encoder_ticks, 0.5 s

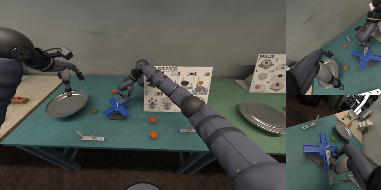R joints 72 2 -55 56 82 -80 -49, 602 79 114, 2 1 -100, -6 100 1, 6, tips 16 37 124, 24 57 125, 7 57 125, -10 42 56, -22 42 51. L joints 66 51 -29 117 62 -110 42, 506 277 282, 0 0 -100, -100 0 0, 96, tips 15 12 123, 23 -106 124, 6 -106 125, -10 -40 66, -21 -39 60. Torso joints 680. Base. Head -3 42. Camera 134 -4 548, 74 -4 -67, -5 -100 0
2866,2071,1418,2682,2986,1140,1487,6,16,37,124,24,57,125,7,57,125,-10,42,56,-22,42,51,2802,2627,1720,3381,2752,796,2522,96,15,12,123,23,-106,124,6,-106,125,-10,-40,66,-21,-39,60,680,0,0,2048,2016,2529

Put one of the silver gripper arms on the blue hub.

2856,2070,1416,2678,2981,1148,1479,0,16,47,121,23,53,124,6,53,123,-10,42,56,-22,42,51,2802,2627,1720,3381,2752,796,2522,96,15,12,123,23,-106,124,6,-106,125,-10,-40,66,-21,-39,60,680,0,0,2048,2016,2529
